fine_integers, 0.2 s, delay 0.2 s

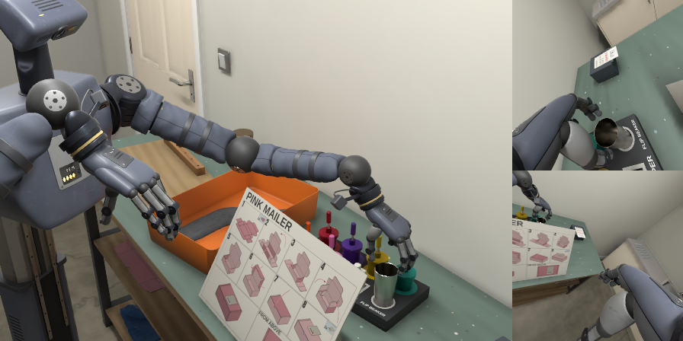R 459 -201 1321, 0 0 -100, 97 26 0, 96, tips 15 -12 123, 21 106 124, 4 106 125, -13 107 122, -28 104 102. L 746 279 1027, 0 1 -100, -98 17 0, 59, tips 15 -10 125, 24 -84 126, 7 -84 126, -10 -40 62, -22 -40 57. Base. Camera 982 -782 1783, -42 79 -44, 89 46 -2
45936,-20055,132096,-19152,-24898,-28,9600,1494,-1204,12306,2111,10565,12424,395,10632,12532,-1254,10668,12163,-2814,10436,10223,74643,27910,102686,-20160,24001,171,5889,1542,-974,12458,2415,-8356,12555,655,-8370,12552,-981,-4039,6205,-2165,-3990,5691,0,0,0

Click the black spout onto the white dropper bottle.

45887,-20048,132116,-19155,-24902,-33,9600,1492,-1200,12307,2112,10562,12425,393,10631,12533,-1256,10666,12164,-2815,10434,10224,68921,33665,106369,-21779,22499,161,5454,1544,-1377,12459,2415,-7959,12555,655,-7970,12551,-985,-4036,6649,-2106,-3887,5989,1,0,3
